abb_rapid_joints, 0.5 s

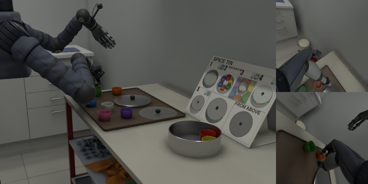R joints 48 18 -74 115 14 -65 15, 470 97 87, 49 2 -87, 36 90 23, 11, tips 15 29 124, 15 66 126, 7 43 74, -10 40 66, -21 39 60. L joints 60 41 -40 119 33 -109 136, 589 218 289, 63 -43 -65, -31 -90 29, 96, tips 15 12 123, 21 -106 124, 4 -106 125, -13 -107 122, -28 -104 102. Torso joints 725. Base. Camera 92 -1460 501, 35 90 -28, 93 -36 0
T_ROB_R: MoveAbsJ [47.9,17.9,-73.8,115.0,14.5,-64.7,15.3], vmax, fine, tool0;
T_ROB_R: g_MoveTo 10.9;
T_ROB_R: Set_thumb [15.0,28.5,124.4];
T_ROB_R: Set_index [15.4,65.7,125.8];
T_ROB_R: Set_middle [6.6,43.3,73.6];
T_ROB_R: Set_ring [-10.1,40.1,65.8];
T_ROB_R: Set_little [-21.5,38.7,59.8];
T_ROB_L: MoveAbsJ [59.8,40.6,-39.9,119.1,33.1,-109.1,136.0], vmax, fine, tool0;
T_ROB_L: g_MoveTo 96.0;
T_ROB_L: Set_thumb [15.0,12.0,123.1];
T_ROB_L: Set_index [21.1,-105.6,124.2];
T_ROB_L: Set_middle [4.0,-106.2,125.3];
T_ROB_L: Set_ring [-12.6,-106.9,121.5];
T_ROB_L: Set_little [-28.1,-104.4,102.2];
Set_torso [724.6];
Set_base [0.0,0.0,0.0];

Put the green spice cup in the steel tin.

T_ROB_R: MoveAbsJ [47.4,14.2,-76.3,110.2,14.6,-59.6,12.6], vmax, fine, tool0;
T_ROB_R: g_MoveTo 11.2;
T_ROB_R: Set_thumb [14.9,28.6,124.4];
T_ROB_R: Set_index [15.3,66.0,125.6];
T_ROB_R: Set_middle [6.6,43.4,73.7];
T_ROB_R: Set_ring [-10.2,40.1,65.3];
T_ROB_R: Set_little [-21.2,38.8,59.9];
T_ROB_L: MoveAbsJ [59.8,40.6,-39.8,119.2,33.1,-109.0,136.0], vmax, fine, tool0;
Set_base [0.2,0.0,0.0];
